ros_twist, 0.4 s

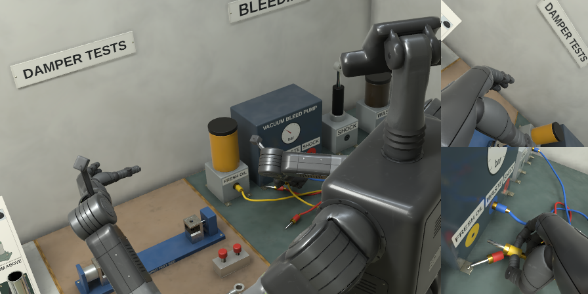R 490 -396 38, 35 -14 -93, -35 -93 1, 2, tips 17 35 105, 18 59 108, 7 45 63, -10 42 56, -22 42 51. L 589 141 387, 14 -97 -17, -96 -18 21, 96, tips 15 12 123, 21 -106 124, 4 -106 125, -13 -107 122, -28 -104 102. Base. Camera -305 806 1124, 55 -63 -54, -79 -61 -8

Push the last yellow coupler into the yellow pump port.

right_twist: {linear: {x: 0.000, y: 0.000, z: 0.000}, angular: {x: 0.00, y: 0.00, z: 0.00}}
right_gripper: {position: 0.000}
right_thumb: {thumb_x: 0.000, thumb_y: 0.000, thumb_z: 0.000}
right_index: {index_x: 0.000, index_y: 0.000, index_z: 0.000}
right_middle: {middle_x: 0.000, middle_y: 0.000, middle_z: 0.000}
right_ring: {ring_x: 0.000, ring_y: 0.000, ring_z: 0.000}
right_little: {little_x: 0.000, little_y: 0.000, little_z: 0.000}
left_twist: {linear: {x: 0.000, y: 0.000, z: 0.000}, angular: {x: 0.00, y: 0.00, z: 0.00}}
left_gripper: {position: 0.096}
left_thumb: {thumb_x: 0.000, thumb_y: 0.000, thumb_z: 0.000}
left_index: {index_x: 0.000, index_y: 0.000, index_z: 0.000}
left_middle: {middle_x: 0.000, middle_y: 0.000, middle_z: 0.000}
left_ring: {ring_x: 0.000, ring_y: 0.000, ring_z: 0.000}
left_little: {little_x: 0.000, little_y: 0.000, little_z: 0.000}
cmd_vel: {linear: {x: 0.000, y: 0.000}, angular: {z: 0.000}}
